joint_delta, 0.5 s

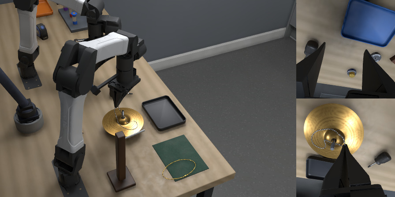R joints 34 12 95 73 88 5, 290 -137 105, -2 2 -100, -48 88 3, 1. L joints 36 9 98 74 90 40, 268 113 108, -1 0 -100, -8 100 0, 75. Camera -54 -1042 986, 35 67 -66, 90 -43 3

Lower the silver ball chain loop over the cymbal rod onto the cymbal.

R541518571411498542499
